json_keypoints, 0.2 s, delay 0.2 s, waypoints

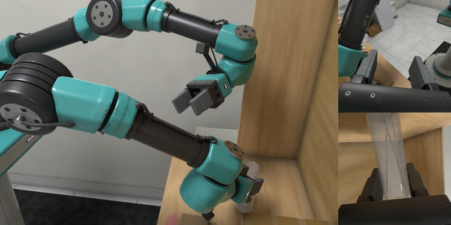R 867 -30 94, 55 72 -43, -80 61 0, 43. L 705 -18 285, -57 -78 -28, -69 63 -35, 60. Camera 790 -649 623, -18 85 -49, 98 20 0
{"right": {"points": [801.7, -116.5, 145.8, 892.4, -49.1, 94.3, 842.2, -10.9, 94.6]}, "left": {"points": [772.6, 74.9, 318.5, 677.1, 6.9, 271.2, 732.4, -43.4, 299.2]}}

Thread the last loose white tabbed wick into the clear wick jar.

{"right": {"points": [801.8, -116.6, 145.5, 904.0, -58.1, 93.9, 830.7, -2.3, 94.2]}, "left": {"points": [772.8, 74.9, 318.4, 677.2, 7.0, 271.1, 732.3, -43.3, 299.3]}}
